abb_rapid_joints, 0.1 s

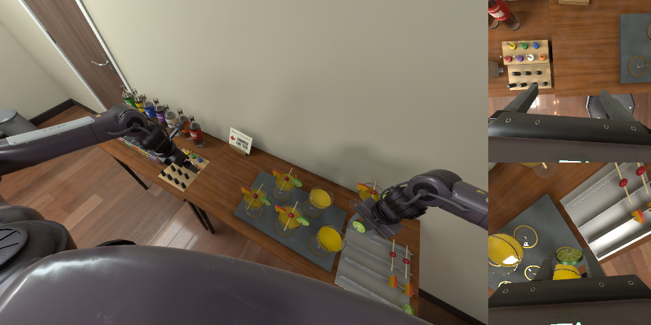R joints 78 70 -105 107 -65 -11 -10, 394 -335 190, 0 1 -100, -70 -71 -1, 46. L joints 64 77 -81 106 -58 -10 89, 474 342 243, 27 -13 -96, -43 -90 0, 110. Torso joints 942. Base. Camera 126 17 822, 56 14 -81, 23 -97 0
T_ROB_R: MoveAbsJ [77.7,70.3,-104.6,107.2,-65.3,-11.5,-10.5], vmax, fine, tool0;
T_ROB_R: g_MoveTo 45.8;
T_ROB_L: MoveAbsJ [63.9,76.5,-80.8,105.9,-58.2,-10.3,89.3], vmax, fine, tool0;
T_ROB_L: g_MoveTo 110.0;
Set_torso [941.6];
Set_base [0.0,0.0,0.0];

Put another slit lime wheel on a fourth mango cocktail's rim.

T_ROB_R: MoveAbsJ [80.9,60.5,-105.2,100.9,-67.5,-8.6,-19.1], vmax, fine, tool0;
T_ROB_R: g_MoveTo 44.7;
T_ROB_L: MoveAbsJ [63.8,76.6,-80.8,106.0,-58.1,-10.3,89.3], vmax, fine, tool0;
Set_base [0.1,0.2,0.0];
